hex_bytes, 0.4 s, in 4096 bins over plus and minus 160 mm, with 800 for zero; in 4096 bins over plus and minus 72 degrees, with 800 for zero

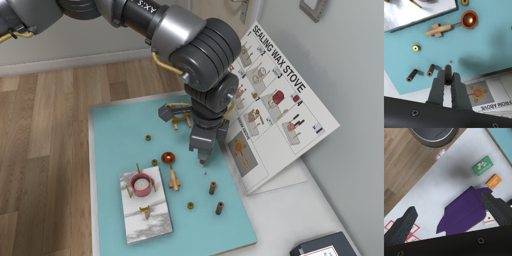R -48 301 -144, 0 100 0, 28 0 96, 110. L 48 514 342, 1 100 0, 25 0 97, 12. Base. Camera 663, 3 78 63, 100 -4 0

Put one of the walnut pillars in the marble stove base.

800800800800800800000B58584667800800800ECD800800800
